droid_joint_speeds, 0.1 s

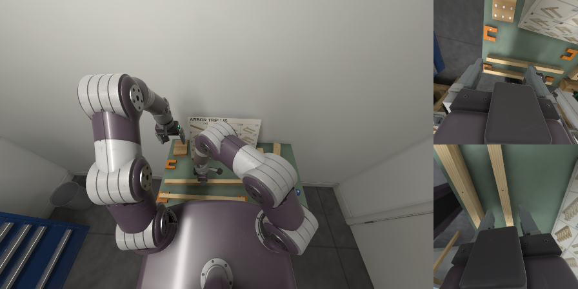R joints -44 42 41 81 0 16 -47, 334 72 92, 0 0 -100, 100 0 0, 55. L joints 4 25 15 102 0 38 -4, 451 218 292, 0 0 -100, 0 -100 0, 94. Torso joints 861. Base. Camera 14 2 905, 56 0 -83, 0 -100 0

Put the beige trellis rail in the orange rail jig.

[0.00, 0.39, -0.01, -0.27, -0.12, -0.07, 0.11, 0.41, 0.00, 0.00, 0.00, 0.00, 0.00, 0.00, 0.00, 0.00, 0.000, 0.000, 0.000, 0.00]
